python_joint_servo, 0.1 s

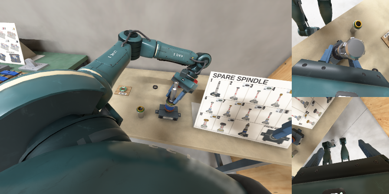R joints 110 44 -89 113 -70 98 -109, 387 -155 274, 0 0 -100, 0 -100 0, 110. L joints 96 34 -106 82 -64 106 -146, 420 212 141, -54 13 -83, 24 97 -1, 46. Torso joints 336. Base. Head 46 46. Camera 85 58 505, 48 50 -72, 72 -69 0
right.servo_j([1.921, 0.764, -1.545, 1.976, -1.230, 1.711, -1.901])
right.gripper.move(0.110)
left.servo_j([1.676, 0.590, -1.854, 1.433, -1.126, 1.858, -2.556])
left.gripper.move(0.046)
torso.move(0.336)
base.move(0.000, 0.000, 0.000)
head.move(0.804, 0.803)

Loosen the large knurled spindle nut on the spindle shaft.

right.servo_j([1.920, 0.764, -1.546, 1.977, -1.232, 1.709, -1.900])
left.servo_j([1.664, 0.728, -1.838, 1.450, -0.984, 1.711, -2.174])
left.gripper.move(0.036)
torso.move(0.337)
